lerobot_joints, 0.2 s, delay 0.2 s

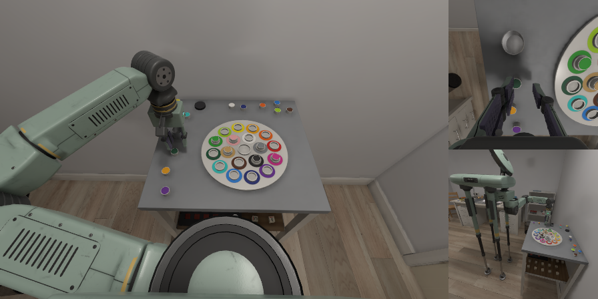R joints -84 97 81 120 79 94 143, 608 162 861, 0 0 -100, 0 -100 0, 36. Torso joints 604. Base. Head 1 53. Camera 230 1 1325, 60 1 -80, 2 -100 0
{"j1.pos": -83.6, "j2.pos": 97.0, "j3.pos": 80.7, "j4.pos": 119.6, "j5.pos": 79.3, "j6.pos": 94.3, "j7.pos": 143.1, "grip.pos": 30, "t1.pos": 603.7, "forward.pos": 0.0, "left.pos": 0.0, "turn_left.pos": 0.0, "pan.pos": 0.9, "tilt.pos": 53.0}

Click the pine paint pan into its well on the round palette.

{"j1.pos": -86.0, "j2.pos": 96.2, "j3.pos": 81.7, "j4.pos": 119.7, "j5.pos": 80.7, "j6.pos": 94.0, "j7.pos": 145.6, "grip.pos": 30, "t1.pos": 603.7, "forward.pos": 0.0, "left.pos": 0.1, "turn_left.pos": 0.0, "pan.pos": 0.8, "tilt.pos": 53.0}
